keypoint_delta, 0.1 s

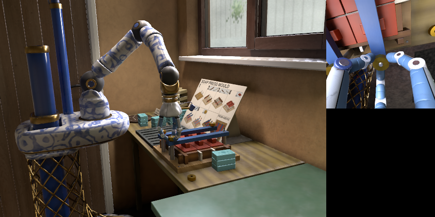R 20 363 1105, 0 100 0, -36 0 -93, 25, tips 0 -20 147, 18 10 146, -18 11 146. Base. Camera 468, -1 21 98, 100 4 0

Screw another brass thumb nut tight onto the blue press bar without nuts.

R500500501501500479496500518t500520490i476486485m521485486 B500500500
